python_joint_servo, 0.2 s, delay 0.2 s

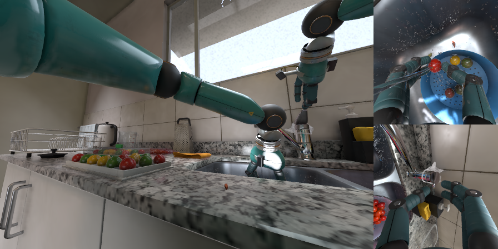R joints 137 59 -81 90 62 -73 68, 717 -111 372, 82 0 -57, 57 -1 82, 21, tips 0 -20 145, 12 19 147, -12 19 147. L joints 132 36 -105 79 -99 65 -42, 663 30 90, 46 10 -88, -40 -86 -30, 21, tips 0 20 145, 12 -18 146, -12 -19 147. Torso joints 350. Base. Head 29 -9. Camera 165 41 227, 86 48 15, 49 -87 0
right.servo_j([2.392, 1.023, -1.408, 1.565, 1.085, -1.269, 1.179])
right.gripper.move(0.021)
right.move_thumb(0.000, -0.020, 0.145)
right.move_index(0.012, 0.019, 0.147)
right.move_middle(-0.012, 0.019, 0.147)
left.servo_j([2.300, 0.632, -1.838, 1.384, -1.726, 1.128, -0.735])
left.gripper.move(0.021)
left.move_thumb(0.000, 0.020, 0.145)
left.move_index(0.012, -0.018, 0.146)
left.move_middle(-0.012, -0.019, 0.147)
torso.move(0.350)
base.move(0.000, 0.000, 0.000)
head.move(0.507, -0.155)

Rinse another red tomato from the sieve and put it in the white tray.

right.gripper.move(0.022)
right.move_index(0.012, 0.018, 0.146)
right.move_middle(-0.012, 0.018, 0.146)
left.servo_j([2.300, 0.631, -1.838, 1.383, -1.725, 1.129, -0.734])
left.gripper.move(0.006)
left.move_thumb(0.000, 0.016, 0.144)
left.move_index(0.012, -0.015, 0.145)
left.move_middle(-0.012, -0.015, 0.146)
